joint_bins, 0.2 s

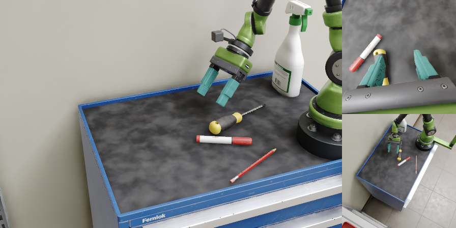R joints 47 17 -21 140 56 60 16, 242 -194 71, 62 23 -75, 34 -94 0, 62. Camera 692 749 672, -28 -80 -53, -94 34 0

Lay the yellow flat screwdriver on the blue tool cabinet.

109 114 127 134 118 101 165 168
